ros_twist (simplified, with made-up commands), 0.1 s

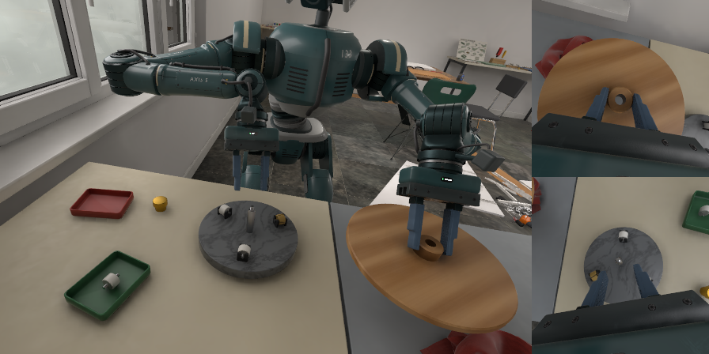R 432 -195 127, 54 4 -84, 8 -100 1, 46. L 624 87 158, 59 -14 -79, -23 -97 0, 41. Base. Camera 914 -251 460, -83 15 -54, 10 99 12

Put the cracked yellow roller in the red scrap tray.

right_twist: {linear: {x: -0.023, y: 0.174, z: -0.033}, angular: {x: 0.03, y: 0.00, z: 0.71}}
right_gripper: {position: 0.046}
left_twist: {linear: {x: 0.000, y: 0.000, z: 0.000}, angular: {x: 0.00, y: 0.00, z: 0.00}}
left_gripper: {position: 0.001}
cmd_vel: {linear: {x: 0.000, y: 0.000}, angular: {z: 0.00}}
